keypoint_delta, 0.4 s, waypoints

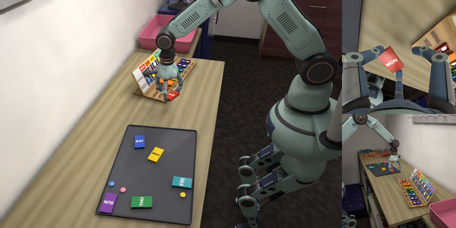R -12 639 913, 2 100 1, 18 -2 98, 71, tips 0 -45 146, 35 20 146, -39 23 146. Base. Camera 741, 0 64 77, 100 0 0

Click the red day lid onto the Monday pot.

R494502535487502534518498479t500509499i493496498m511491498
